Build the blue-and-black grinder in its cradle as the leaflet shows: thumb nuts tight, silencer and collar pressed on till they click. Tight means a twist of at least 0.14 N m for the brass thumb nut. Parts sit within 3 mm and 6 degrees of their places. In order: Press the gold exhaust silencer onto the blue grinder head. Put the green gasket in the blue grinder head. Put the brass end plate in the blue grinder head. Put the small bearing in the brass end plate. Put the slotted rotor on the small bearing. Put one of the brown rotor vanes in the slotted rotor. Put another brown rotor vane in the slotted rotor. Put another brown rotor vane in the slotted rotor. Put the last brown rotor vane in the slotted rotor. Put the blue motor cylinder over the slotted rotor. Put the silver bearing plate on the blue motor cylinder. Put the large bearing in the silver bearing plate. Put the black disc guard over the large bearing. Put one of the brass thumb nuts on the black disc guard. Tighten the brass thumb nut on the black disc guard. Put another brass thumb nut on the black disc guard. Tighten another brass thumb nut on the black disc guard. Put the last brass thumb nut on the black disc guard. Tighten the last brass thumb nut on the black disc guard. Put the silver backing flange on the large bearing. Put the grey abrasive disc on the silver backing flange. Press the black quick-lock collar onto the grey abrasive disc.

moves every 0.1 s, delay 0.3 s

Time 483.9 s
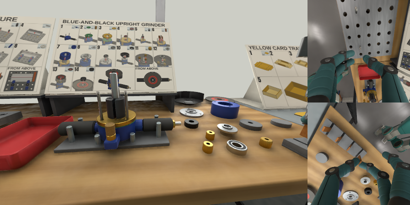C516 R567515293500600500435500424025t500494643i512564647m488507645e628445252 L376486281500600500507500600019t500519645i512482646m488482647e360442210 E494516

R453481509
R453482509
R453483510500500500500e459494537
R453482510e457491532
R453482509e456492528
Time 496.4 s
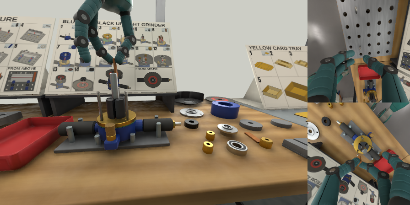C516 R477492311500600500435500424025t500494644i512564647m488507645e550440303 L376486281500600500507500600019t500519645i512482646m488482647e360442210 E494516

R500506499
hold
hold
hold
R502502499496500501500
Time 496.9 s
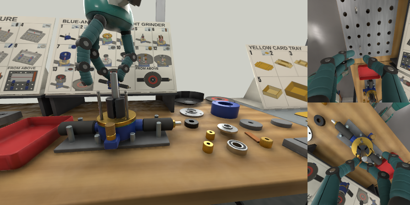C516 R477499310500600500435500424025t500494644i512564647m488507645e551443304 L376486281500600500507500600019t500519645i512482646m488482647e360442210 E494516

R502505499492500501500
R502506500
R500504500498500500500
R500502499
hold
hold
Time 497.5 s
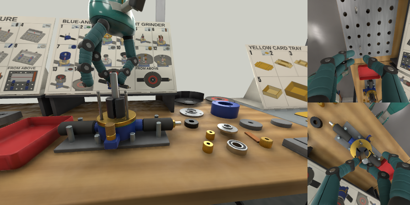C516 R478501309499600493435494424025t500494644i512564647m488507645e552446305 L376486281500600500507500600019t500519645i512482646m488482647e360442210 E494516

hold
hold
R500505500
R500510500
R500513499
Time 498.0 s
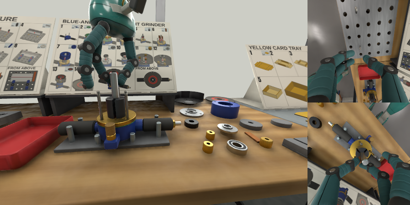C516 R478502309499600493435494424025t500494644i512564647m488507645e552446305 L376486281500600500507500600019t500519645i512482646m488482647e360442210 E494516

R500511499
R500507499
hold
hold
hold
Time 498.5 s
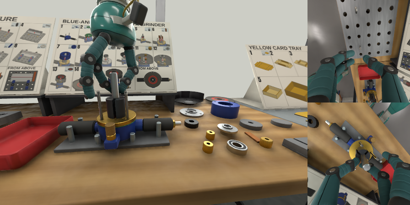C516 R478506309499600493435494424025t500494644i512564647m488507645e552449306 L376486281500600500507500600019t500519645i512482646m488482647e360442210 E494516

Rt500498500m500502500
hold
hold
Rt500498500m500502500
Rt500497500
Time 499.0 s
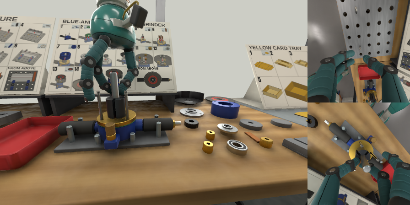C516 R478507309499600493435494424025t500494644i512564647m488508645e553449306 L376486281500600500507500600019t500519645i512482646m488482647e360442210 E494516

Rm500502500
Rt500496501m500503500
Rt500496502m500504501
hold
Rm500502501
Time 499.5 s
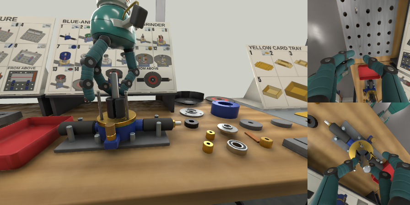C516 R478507309499600493435494424030t500490644i512564647m488510645e552449306 L376486281500600500507500600019t500519645i512482646m488482647e360442210 E494516

hold
Rm500500501
R500498501
R500488501m500499501
R500476500m500500501e499486497
R501464500m500501500e501479495
R504458500e503478495
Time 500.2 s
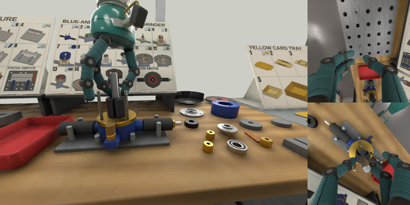C516 R478507309499600493435494424035t500486646i512564647m488514646e553449306 L376486281500600500507500600019t500519645i512482646m488482647e360442210 E494516

R520469498e519484495
R538486495e536491496
R548502493501500500500
R550507493
R550510493
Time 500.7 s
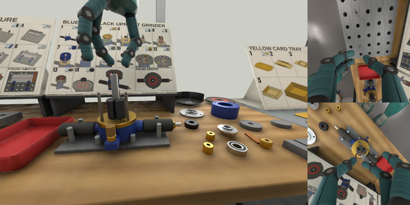C516 R482490308499600493435494424036t500486646i512564647m488514646e556440303 L376487281500600500507500600019t500519645i512482646m488482647e361442210 E494516

R550510493500500499500
R550511493e549504482
R550510493501500499500e546502478
R550510493e546503474
R550510494e544503470
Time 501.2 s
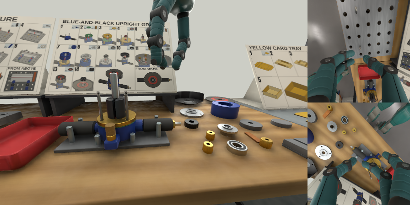C516 R509493304499600495435495424036t500486646i512564647m488514646e583442299 L376486281500600500507500600019t500519645i512482646m488482647e360442210 E494516

R550510494
R550510493501500500500
R549510493
R549510493501500499500
R549511493
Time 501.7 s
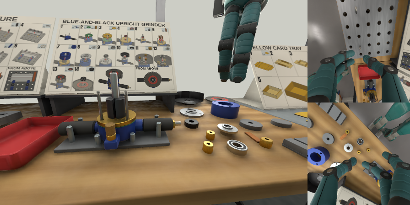C516 R536499300499600496435496424036t500486646i512564647m488514646e609444283 L376486281500600500507500600019t500519645i512482646m488482647e360442210 E494516

R549510494501500499500
R550510494
R549511493501500500500
R547513493
R542515494
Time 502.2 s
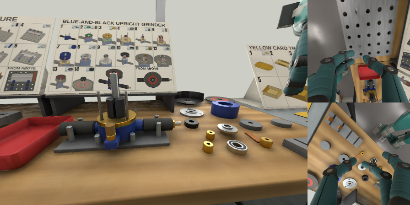C516 R564504296500600498435499424036t500486646i512564647m488514646e626444256 L376486281500600500507500600019t500519645i512482646m488482647e360442210 E494516

R529518496
R515520498501500500500
R505515500
R501507500
hold
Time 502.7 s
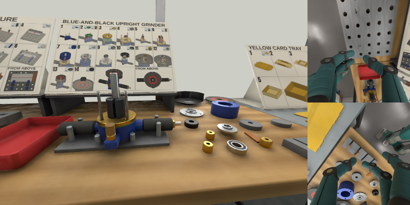C516 R586511293500600499435499424036t500486646i512564647m488514646e631441234 L376486281500600500507500600019t500519645i512482646m488482647e360442210 E494516

hold
R500500500
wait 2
R500508499
R499515499
R499516499
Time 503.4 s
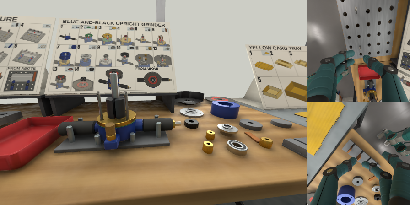C516 R589516292500600500435500424036t500486646i512564647m488515646e631441234 L376486281500600500507500600019t500519645i512482646m488482647e360442210 E494516

R500513500
R500507500
hold
hold
Rt500505499m500497500
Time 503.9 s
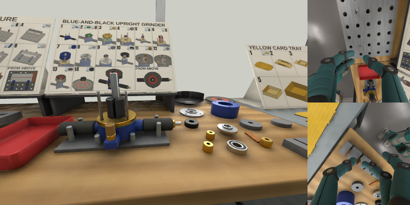C516 R588523292500600500435500424036t500486646i512564647m488515646e631441235 L376486281500600500507500600019t500519645i512482646m488482647e360442210 E494516

Rt500506498m500495498
Rt500506498
Rt500506498m500495498
Rt500505498m500495498
Rt500505498
Rt500505498m500496498
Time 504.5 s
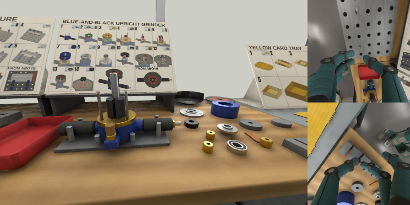C516 R588523292500600500435500424028t500492644i512564647m488510645e631441236 L376486281500600500507500600019t500519645i512482646m488482647e360442210 E494516

Rm500496498
hold
Rt500503499
hold
hold
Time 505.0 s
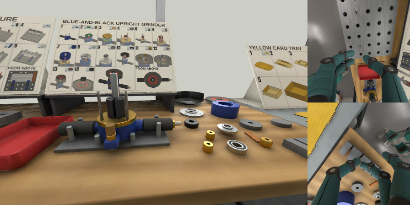C516 R588523292500600500435500424024t500495643i512564647m488509644e631441236 L376486281500600500507500600019t500519645i512482646m488482647e360442210 E494516

R500495500
R500489500e501502496
R500486500
R500487500
R501492500
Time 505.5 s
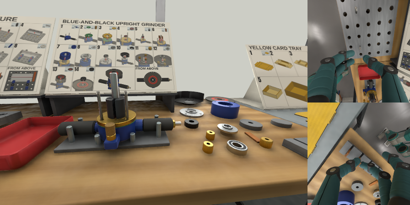C516 R588522292500600500435500424024t500496643i512564647m488509644e631441235 L376486281500600500507500600019t500519645i512482646m488482647e360442210 E494516

hold
hold
hold
R496485501500501499500
R490470501500504499500
R475467502500509500500
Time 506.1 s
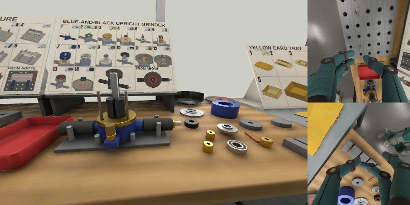C516 R588517292500600500435500424024t500496643i512564647m488509644e631441233 L376486281500600500507500600019t500519645i512482646m488482647e360442210 E494516

R461472503500515500500
R452479505499518500500
R448486505499520500500
R446488504500521500500
R447488504500521500500e474501555
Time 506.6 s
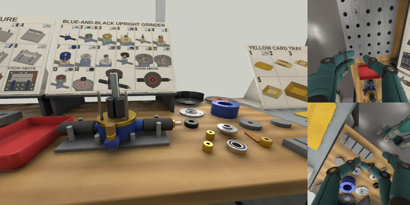C516 R578504293500600501425501433024t500496643i512564647m488509644e630442240 L376486281500600500507500600019t500519645i512482646m488482647e360442210 E494516

R447488505500521500500e467495553
R446488505500521500500
R446488504500521500500
R447488504500520500500
R447488505500520501500
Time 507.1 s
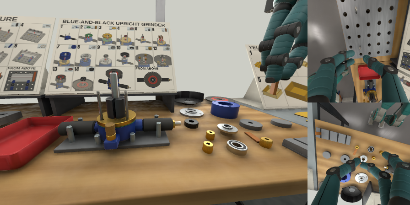C516 R549497296500600500406500466024t500496643i512564647m488509644e618443271 L376486281500600500507500600019t500519645i512482646m488482647e360442210 E494516

R447488505500521501500e451488528
R447488504501521500500e449486523
R446488504501521500500e447487519
R446488505500521501500e447488514
R447487505500520501500e448488509
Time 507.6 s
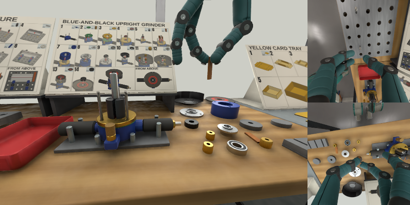C516 R519490299500600499400500504024t500496643i512564647m488509644e593439293 L376486281500600500507500600019t500519645i512482646m488482647e360442210 E494516

R447488504501520500500e449489505
R447488504501520500500e447487500
R447490505501520501500
R452495504501518501500
R469510503500512501500
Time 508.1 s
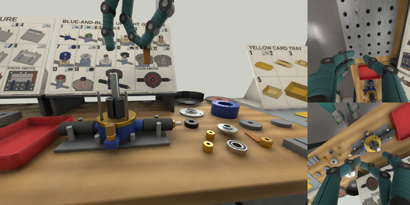C516 R492484302501600499408501538024t500496643i512564647m488509644e563432300 L376486281500600500507500600019t500519645i512482646m488482647e360442210 E494516

R487525501500506501500
R499532501
R504532500
R505529500e505511505
R504523500e503507503
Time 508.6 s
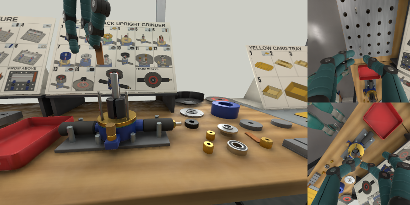C516 R469486304500600499424501565024t500496643i512564647m488509644e543432300 L376486281500600500507500600019t500519645i512482646m488482647e361442210 E494516

R503514500
R501506500
hold
R500500500
hold
